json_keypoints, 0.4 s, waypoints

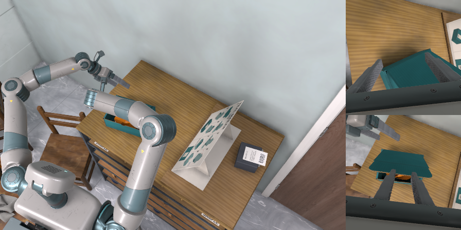R 573 49 305, 53 3 -85, 5 -100 0, 40. L 756 148 178, 27 -54 -79, -19 -84 51, 110. Base. Camera -100 -523 1544, 49 21 -85, 39 -92 0
{"right": {"points": [509.0, 45.4, 406.9, 571.2, 78.8, 305.3, 574.2, 18.6, 305.3]}, "left": {"points": [723.0, 213.0, 273.3, 743.7, 93.1, 211.3, 768.1, 202.4, 144.9]}, "base": [0.0, 0.0, 0.000]}

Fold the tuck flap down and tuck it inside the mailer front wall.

{"right": {"points": [515.7, 70.0, 413.1, 576.0, 103.8, 310.4, 579.8, 43.6, 310.6]}, "left": {"points": [749.1, 152.9, 200.1, 748.9, 23.1, 158.0, 780.7, 116.0, 72.5]}}
